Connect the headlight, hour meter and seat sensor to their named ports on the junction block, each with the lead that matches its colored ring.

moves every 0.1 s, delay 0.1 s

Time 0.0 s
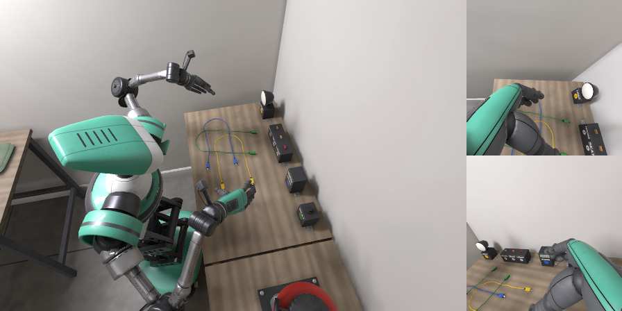C555 R501707360493565575598491517096t515488623i521606624m504606625r487607622l472604602e449738267 L473707487578563493527457414096t515512623i521394624m504394625r487393622l472396602e373708490

hold
R501504500 L501503500e495496495
R502512500e500505494 L502511500e489494487
R502522499500500501500e500512490 L502521499500500501500e485498480
R502527499e502518490 L501526499e486506478
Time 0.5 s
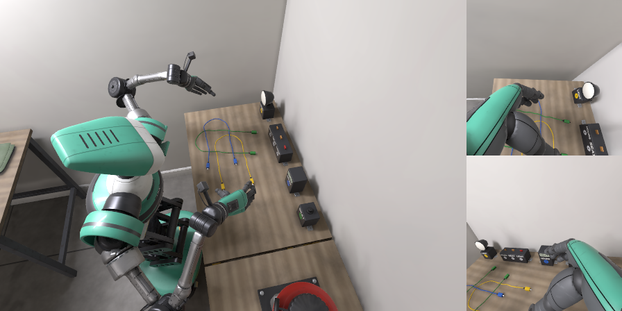C555 R501710360492566575598491517096t515488623i521606624m504606625r487607622l472604602e449739266 L474711487577563493527457414096t515512623i521394624m504394625r487393622l472396602e371707488

R501527499e504522492 L500526499e489512479
R499521501e506519494 L499521500e491516481
R497512501e508515496 L497513501500500499500e494516483
R496502501500500499500e506506498 L497503501e495508488
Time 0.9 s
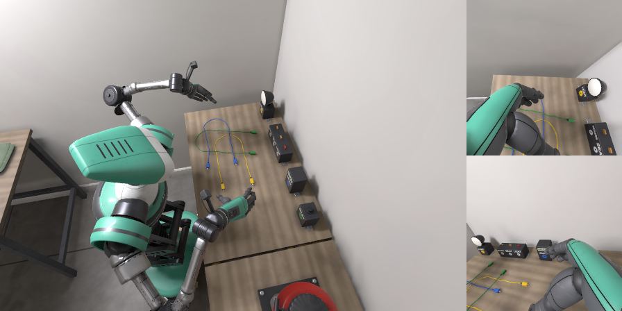C555 R502721360492565575598492517096t515488623i521606624m504606625r487607622l472604602e450747262 L474721486577563493528457414096t515512623i521394624m504394625r487393622l472396602e366711480

hold
hold
L499501500
hold
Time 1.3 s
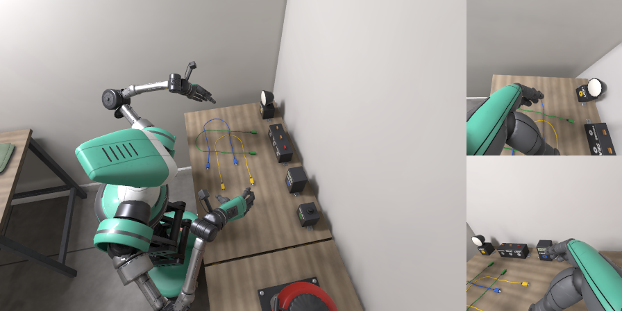C555 R501720360493565575598491517096t515488623i521606624m504606625r487607622l472604602e452748262 L473720487578563493527457414096t515512623i521394624m504394625r487393622l472396602e365713477

hold
Lm500503500
Li498500500m500520498r500513502l500503502
Li496500500m501547483r501546492l502524507
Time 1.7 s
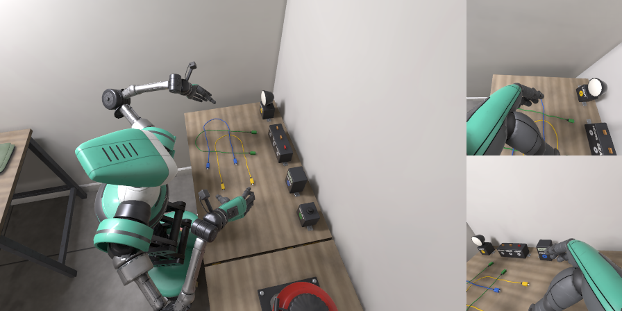C555 R501720360493565575598491517096t515488623i521606624m504606625r487607622l472604602e452748262 L473721487577563493527457414096t515512623i521394624m504396625r487393622l472396602e365713477

Li495500500m502556459r502561468l506556494
Lm502540454r502551450l507562465
Li498500500m501517466r501521456l504540454
Lr501505474l502511463
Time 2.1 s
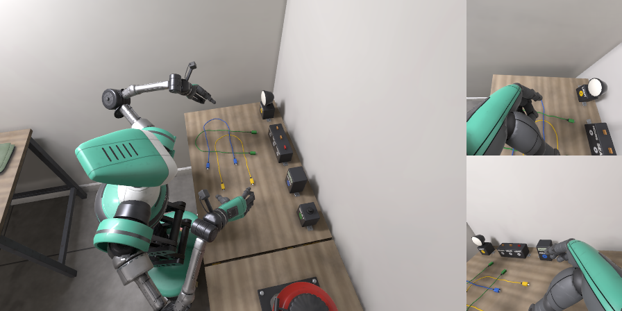C555 R501720360493565575598491517096t515488623i521606624m504606625r487607622l472604602e452748262 L473721487577563493527457414072t515512623i516396624m506455583r490459584l478459586e365713477

Ll501499487
Ll500498496
Rm500497500 Lr500500498l500499498
Ri498500500m500480498r500487501l500497502 Ll500500498
Ri496500500m501453483r500460494l502476507
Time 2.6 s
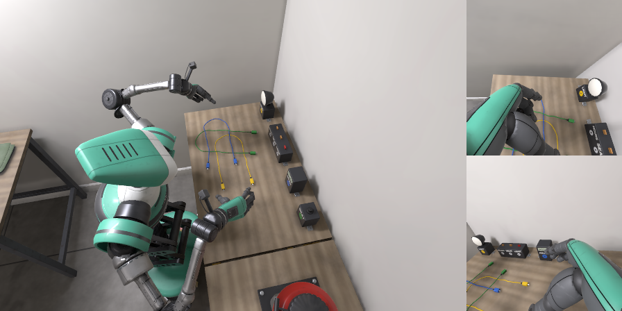C555 R501720360493565575598491517096t515488623i521606624m504606625r487607622l472604602e452748262 L473721487577563493527457414072t515512623i516395624m506457575r490460567l478461561e365713477

Ri495500500m502444459r502439468l506444494
Rm502459454r503448451l507438465
Ri498500500m501483466r502474452l504460454
Rr501495473l502489463
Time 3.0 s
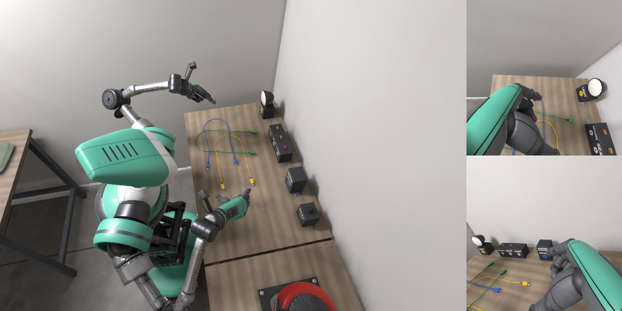C555 R501720360493565575598491517073t515488623i516605624m505547589r489545594l477549597e452748262 L473721487577563493527457414072t515512623i516395624m506457575r490460566l479461560e365713477

Rm500500495l501501487
Rt500501500i499499500r500500497l501502494 Lt500499500i500501500
R502506501498503503500t500506501i499493501 L507505502502501502500t500494502i499506502e509502510
R506515502496508507500t500512501i500489501 L517512504504503505500t500489501i500511501e523504523
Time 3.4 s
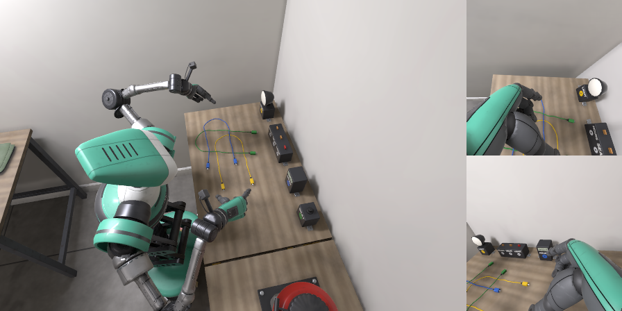C555 R501720360493565575598491517071t515488623i515605624m506544574r490540567l479538562e452748262 L473721487577563493527457414071t515512623i516395624m506457575r490460566l479461560e365713477

R513528502493516513500t500514500i500486498 L532525504507505509500t500486501i500515499e540502533
R519541499491525517500t500513496i500487492 L546536504509507513500t500488498i500512496e551491533
R523546491490531517500t500512489i500486485 L552545500511509514500t500491493i500510489e555481526
R525544482490535514500t500512484i501488485 L551549495511509513500t500490487i501511484e557482521
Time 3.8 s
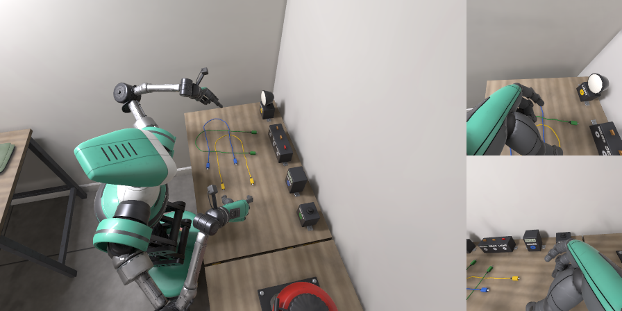C555 R505731360497571571600507497048t515503623i515588622m506544574r490540566l479539559e454746264 L484730488570572494526467409049t515498624i515411624m506457575r490460566l479461560e379712488

R524539473491537509500t500509486i501490490 L546551488511510511500t500490485i501511487
R523535467492538505500t501511492i502490497 L542554483510510510500t501490488i501510493
R523529460493538501500t501511497i501490500 L538556479509510508500t501487493i501510498
R522524454494538497500t501511499i501489500 L534557475508510507500i501511499
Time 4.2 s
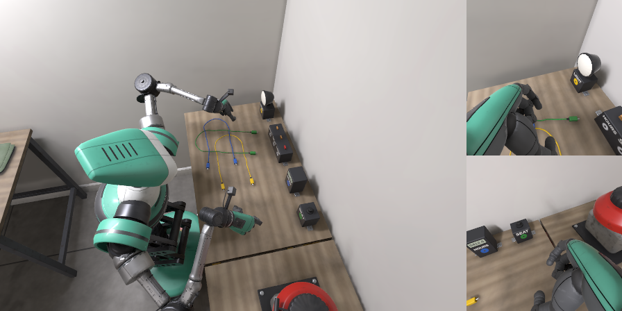C555 R516747350518579558584518449027t516517607i516574608m506544574r490540566l479539559e456745265 L502750484556583496517485403029t516485609i516425608m506457575r490460566l479461560e402709496

R519518448495538493500t501509500i501495500e494495493 L529556470507510506500t501489499i501505500
R516513445496537490500t501506500i501496500e491486489 L523556466506509506500t501493500i501505500
R513506447497533488500i500498500e490480488 L517551466505508504500t501495500i501504500
R509502453497528488500t500498498i501494497e490479489 L511543469504507503500t500500501i500501499
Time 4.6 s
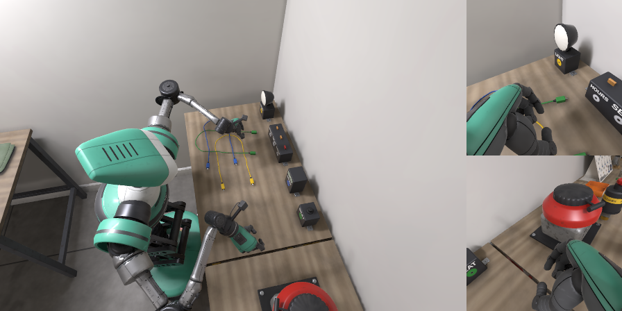C555 R525755329549580535549508413010t517529607i518565608m506544574r490540566l479539559e454743263 L514773473547588498504495400012t517472606i518434608m506457574r490460566l479461560e425725500

R505499464498521490500t500495500i500499500e492482491 L507532476503506502500t500496497i501510495m501499498r500500499l500499498
R503498474498514492500t500501500e494485494 L504522482502505501500t500501500i500501500m500499500r501500500l500499500
R502499485499508496500t501511496i501492496m500500499r500501499l500500499e497491497 L502512489t500497498i500503499r501500500
Rt499500500i500501500r500500499l500499500 L500505495t500501501i499496502m500500501r500500501l501500501
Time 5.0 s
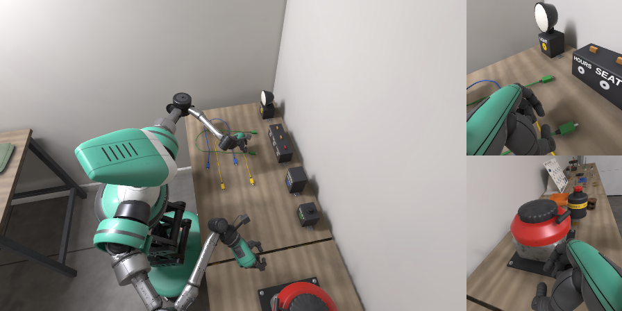C555 R529755313568572515521501402011t517527606i518562608m506544574r490540566l479539559e451736259 L517787463544590498496500400005t517469605i519441605m506456573r490460565l478461559e435741498

R500500499500501500500t500500501m500500501r500500501 Lt500500501
R499500501t500497502m500500501r500500501l500500501
Li500499501
hold
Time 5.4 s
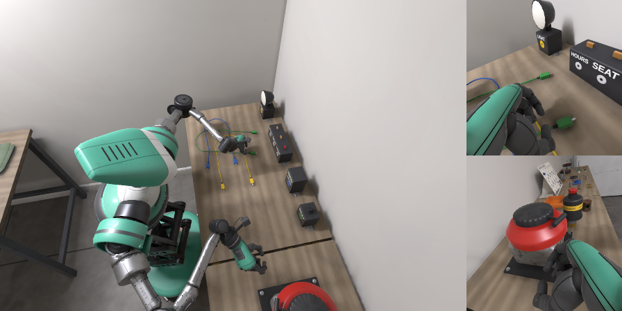C555 R529755311570571512517500402007t517530606i518562608m506544574r490540566l479539559e450735259 L517789462544590498495500400008t517469606i518437607m506456574r490460566l479461560e435742497

hold
L503504500
L506511500e506505497
L509518499
L509520499
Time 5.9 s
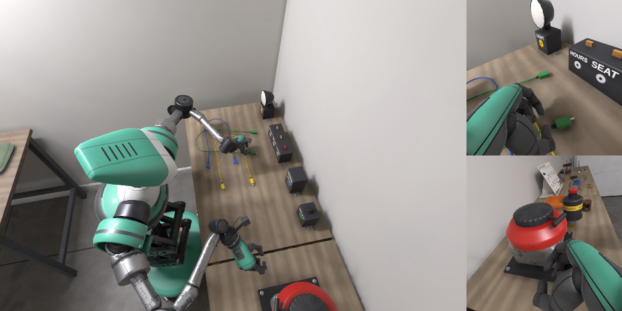C555 R529755312570571512517500402007t518531606i518563608m506544574r490540566l478539560e450735259 L518791462544590498495500400008t517469607i518437608m506456574r490460566l479461560e436743497

L506520499
L502517500
L500512500
L500508500
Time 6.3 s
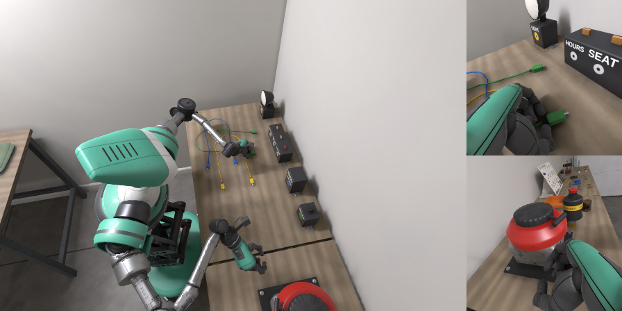C555 R529755312569571512517500402007t518531606i518563608m506544574r490540566l478539560e450735259 L521798461544590497495500400008t517469607i518437608m506456574r490460566l479461560e438747495

L500505500
L500505500500500501500i500501500
hold
hold
L500503501t499500501i499501501
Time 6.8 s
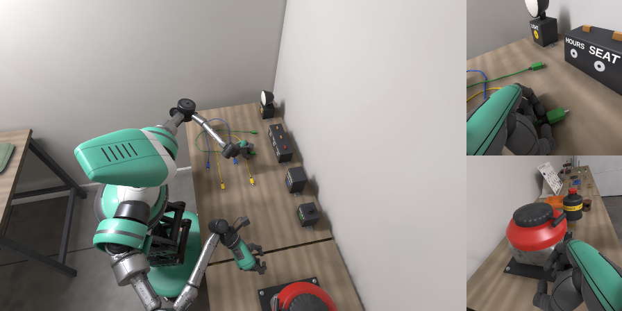C555 R529755311570571512517500402007t518531606i518563608m506544574r490540566l478539560e450735259 L521799461544590498495500400008t518469606i518437607m506456574r490460566l479461560e438748495

L499501501t499498501i499502501
Lt499495501i500504501
L499501500i501505500
Li501505500
Li501505500
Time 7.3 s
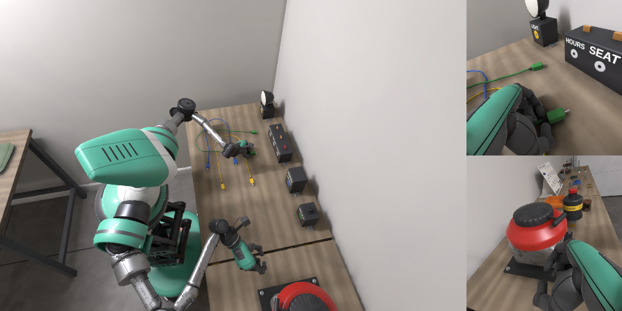C555 R529755312569571512517500402007t518531606i518563608m506544574r490540566l478539560e450735259 L521799461544590498495500400003t518466607i518440608m506456574r490460566l479461560e438747495

Li500505500
L500501501t499498500i500505500
Lt500502499i500501499
Lt500495497i501506497m500500499r500500498l500500498
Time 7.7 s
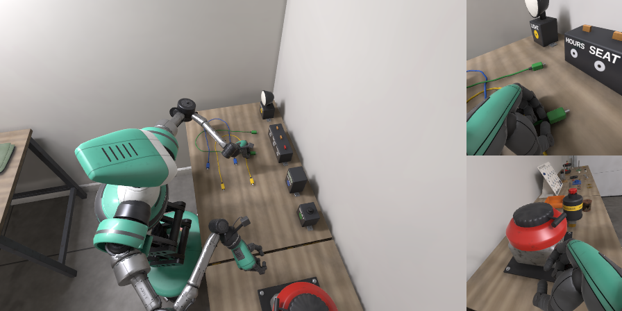C555 R529755312570571512517500402007t518531606i518563608m506544574r490540566l478539560e450735259 L521799461544590498495500400000t518464607i519445608m506456574r490460566l479461560e438748495

Lt501490494i502510493m500500497r500500497
L500499500t501486493i503513492l500500497
L500490500m500500497r500500497
L501479500499499500500t501491496i500508495m500500497r500500497l501500497
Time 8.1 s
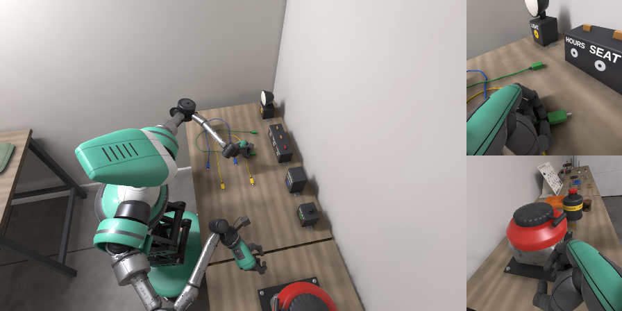C555 R529755312569571512517500402007t518531606i518563608m506544574r490540566l478539560e450735259 L521799461543590498495500400000t518463605i521447607m506456572r490460564l479461558e438748495

L505472502493496499500t501495498i501505498m500500497r500500497
L511472505487492499500m500500497r500500497l501499498
L522481509482488498500t501494497i501506497m500500497r500500497l500500498
L530492511480487497500t501494498m500500497l500500498
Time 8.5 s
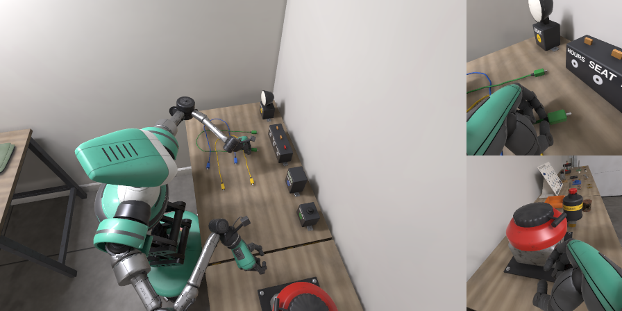C555 R529755312570571512517500402007t518531606i518563608m506544574r490540566l478539560e450735259 L523790462544589492500491400000t518463606i520447608m506456568r490460560l479460555e438745496

L531501511480488496500t501493497i501508496m500500497r500499498l500500498
L526504510483490496500t501491496i502509495m500500497r500499498l500499498
L519506507488493497500t501489495i502510494m500499498
L513507504493495498500t502488494i503511493r499499499
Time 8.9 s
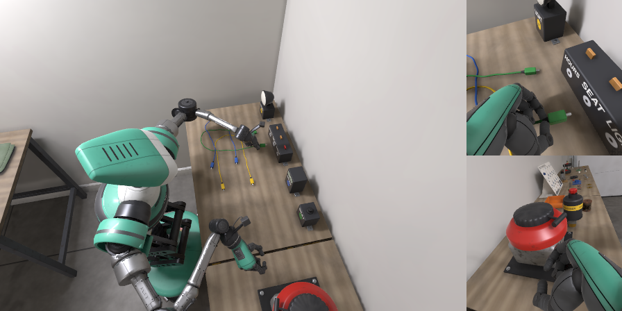C555 R529755312569571512517500402007t518531606i518563608m506544574r490540566l478539560e450735259 L535789466550583477515466407000t517463606i519447608m507456564r490460558l479460553e441747495

L507504501t501489495i502510494m500499499l500499499
Lt501494497i501507496m500499499r499499499
L500499500i501506497r500499499
Lr500498499
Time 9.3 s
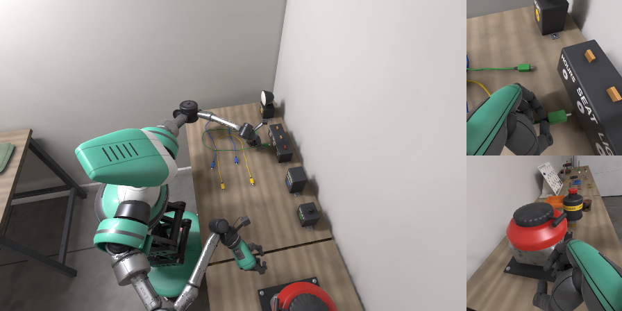C555 R529755312569571512517500402007t518531606i518563608m506544574r490540566l478539560e450735259 L538791467553581475519460411000t517463606i519447608m507455563r490459557l478459551e442749494

hold
L501501500500498501500
L503502501499495503500
L506502501499493504500
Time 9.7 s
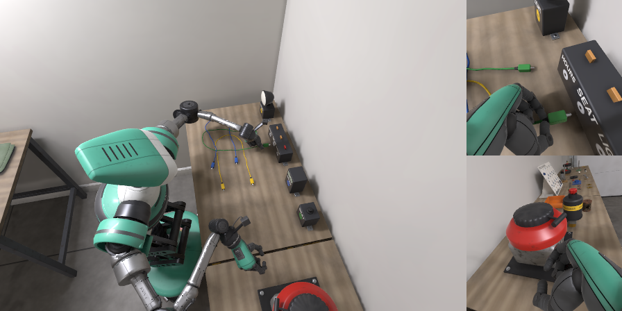C555 R529755312569571512517500402007t518531606i518563608m506544574r490540566l478539560e450735259 L538791467553581475521460411000t517463606i519447608m507455562r490457556l478458551e443749493

L508502502499493504500
L509501501500494503500
L508500502
L507499501500499500500
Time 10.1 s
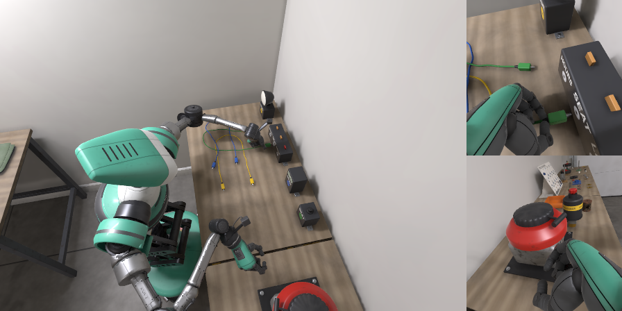C555 R529755312569571512517500402007t518531606i518563608m506544574r490540566l478539560e450735259 L542792467551584479530460413000t517463606i519447608m507455562r490457556l478458551e448753490

L506500502
L505500501
L505499501
L505498501
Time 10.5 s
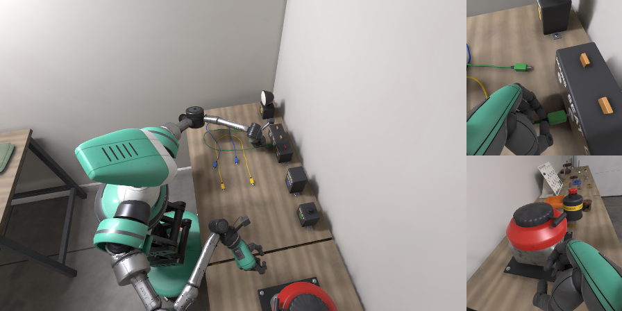C555 R529755312569571512517500402007t518531606i518563608m506544574r490540566l478539560e450735259 L544792468551584479530460414000t517463606i519447608m507455562r490457556l478458551e450754488

L506499501t502492496i502508495
Lt502491496i502509495
L504500500t502489495i502511494
Lt502488494i500512493
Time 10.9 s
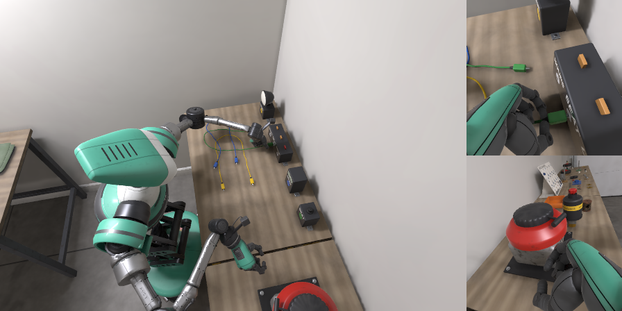C555 R529755312570571512518500402007t518531606i518563608m506544574r490540566l478539560e450735259 L544792468550584479531460414000t517463606i522447608m507455562r490457556l478458551e451754488

Lt502487493i500513492
hold
Lt503484490i503516489
L504499500t505477484i505522483m500500501
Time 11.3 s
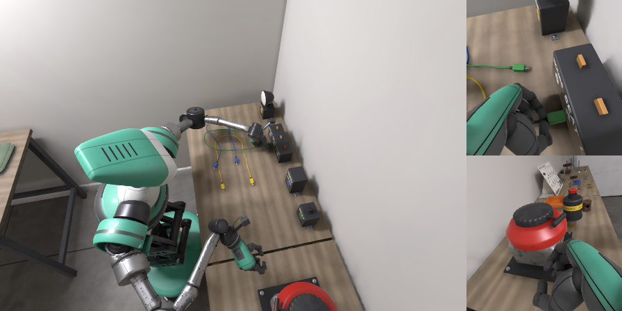C555 R529755312570571512517500402007t518531606i518563608m506544574r490540566l478539560e450735259 L545791468551584479531460414000t516462606i519447608m507455562r490457556l478458551e451754488

L506499500t505476483i505523482
L508499501
L509498501
L508499501m500500499
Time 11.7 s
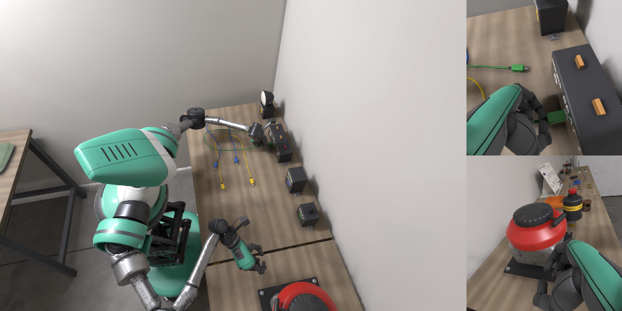C555 R529755312570571512517500402007t518531606i518563608m506544574r490540566l478539560e450735259 L546791468551584479531460414000t516461605i519447607m507455563r490457556l478458551e452754487

L508499501
hold
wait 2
L505500502
L502501502
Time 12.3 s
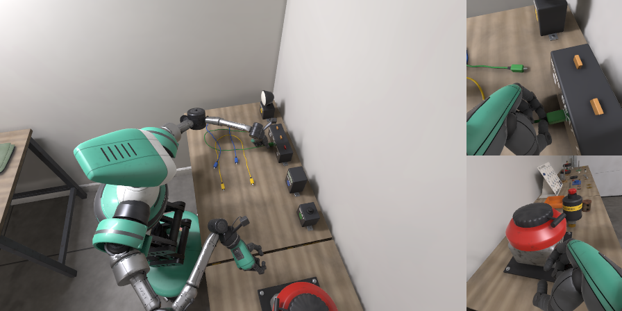C555 R528755312570571512518500402007t518531606i518563608m506544574r490540566l478539560e450735259 L546791468551584479531460414000t516461605i519447607m507455562r490457556l478458551e453754486

L500501501
L498501500
L498501500
hold
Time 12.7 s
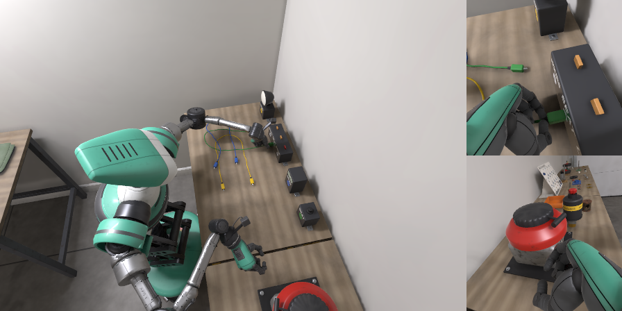C555 R529755311570571512517500402007t518531606i518563608m506544574r490540566l478539560e450735259 L546791468551583479530460414000t516461605i519447607m507455562r490457556l478458551e452754487

L499500500
Lt504480487i504520485
Li504520486
Lt504483489i504517488m500500501
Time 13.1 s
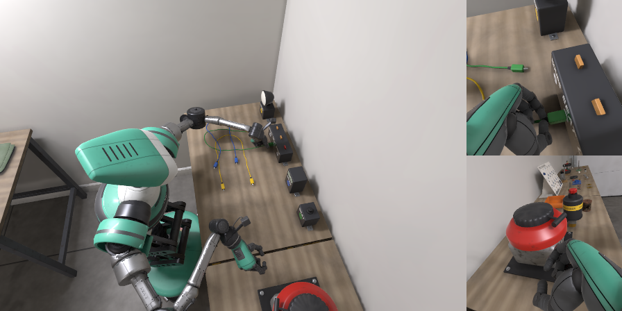C555 R529755312569571512517500402007t518531606i518563608m506544574r490540566l478539560e450735259 L546792468551584479530460414000t516461605i519447607m507455562r490457556l478458551e452754487

Lt502494496i501504495m500501505r500502503l500500502
Lt501509500i499489499m500503508r500501505l501503505
Lt501514502i498483500m500501509r500502506l501502508
Lt500515503i497482501
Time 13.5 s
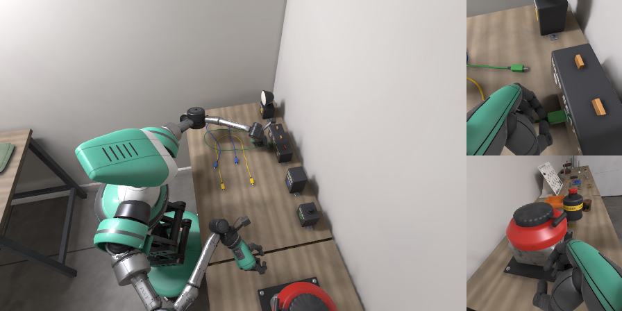C555 R529755312569571512517500402007t518531606i518563608m506544574r490540566l478539560e450735259 L546792468551584479530460414000t517463605i519445607m507456567r490459558l478459553e451754487

Lt499510502i498490501m500499505r500500502l500500504
Lt500503499i500497500r500500502
Lt500500499i500501500r500500502
Lt500499499r500500502
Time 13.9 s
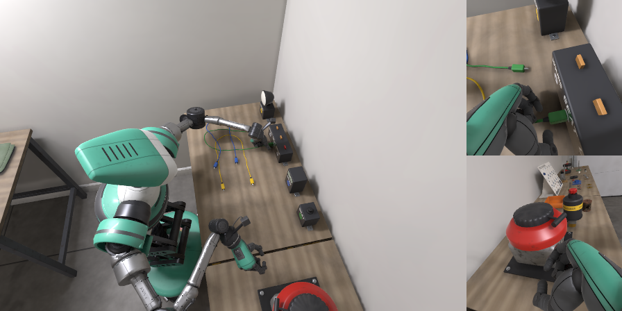C555 R529755312569571512517500402007t518531606i518563608m506544574r490540566l478539560e450735259 L545792468551584479530460414020t517477607i517429608m507456574r490459563l478461559e451754487

Lr500500502
L497493502m499500500
L491483506
L484474508502504497500
L477472508505510493500
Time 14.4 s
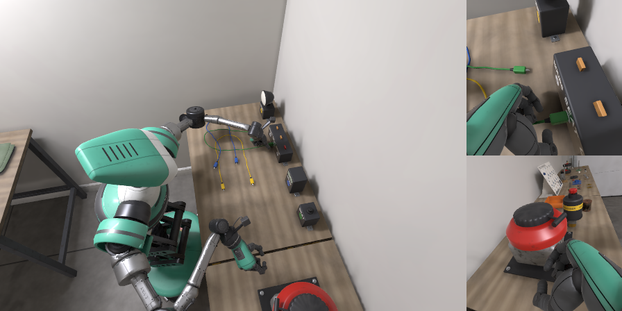C555 R529755312569571512517500402007t518531606i518563608m506544574r490540566l478539560e450735259 L544789469551584479530460414019t517476606i517430608m506456574r490459565l478461560e450753489

L473478504508517489500
L473485499508523487500
L474491494508527488500t501495500i501505500
L475494492507529490500
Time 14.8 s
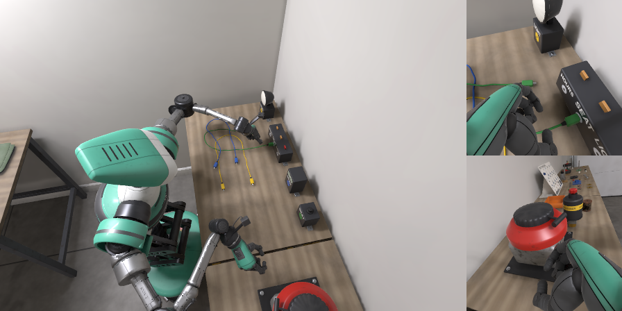C555 R529755312569571512518500402007t518531606i518563608m506544574r490540566l478539560e450735259 L535780471557578475507466406019t517476606i517430608m506456574r490459565l478461560e434738498

L475497491506530492500t500496500
L475499492505531494500t500498500i500504500
L475500493505531495500
L476501494505531495500t500498500
